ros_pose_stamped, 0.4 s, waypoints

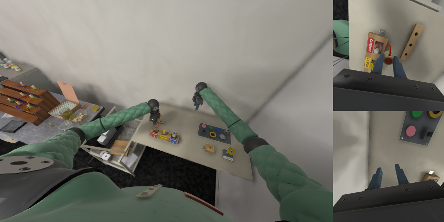R 864 -87 171, 0 0 -100, -95 -31 0, 36. L 657 233 119, 0 -1 -100, 100 -3 0, 25. Base. Camera 141 19 904, 64 15 -76, 22 -98 0
right_pose: {position: {x: 0.8640, y: -0.0874, z: 0.1715}, orientation: {x: 0.808, y: -0.589, z: 0.002, w: 0.001}}
right_gripper: {position: 0.0362}
left_pose: {position: {x: 0.6573, y: 0.2334, z: 0.1188}, orientation: {x: 0.719, y: 0.695, z: -0.004, w: 0.003}}
left_gripper: {position: 0.0255}
base: {forward: 0.0000, left: 0.0000, turn_left: 0.000}

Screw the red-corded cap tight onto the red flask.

right_pose: {position: {x: 0.8641, y: -0.0874, z: 0.1714}, orientation: {x: 0.808, y: -0.589, z: 0.002, w: 0.000}}
left_pose: {position: {x: 0.6574, y: 0.2337, z: 0.1145}, orientation: {x: 0.713, y: 0.701, z: -0.001, w: 0.002}}
left_gripper: {position: 0.0001}
base: {forward: -0.0002, left: 0.0000, turn_left: 0.000}
